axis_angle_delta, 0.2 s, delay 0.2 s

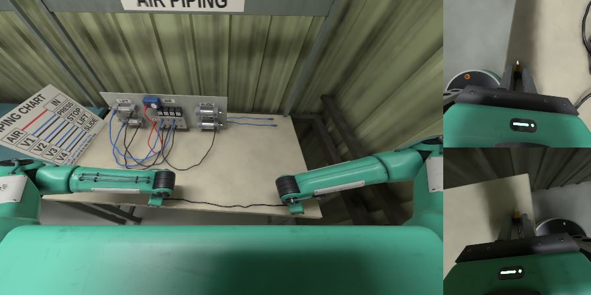R 316 -333 18, -3 -50 -86, -100 5 1, 24. L 346 306 18, 2 50 -87, 100 -5 -1, 24. Base. Head 0 53. Camera 129 0 691, 60 0 -80, 0 -100 0

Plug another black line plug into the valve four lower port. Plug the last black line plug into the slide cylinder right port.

right position: 0.0 0.0 -0.1; rotation: 0.95 -0.10 0.29 0.1; gripper: 0.0
left position: 0.0 0.0 -0.1; rotation: -0.19 0.00 0.98 0.5; gripper: 0.0
base: 0.0 0.0 0.0
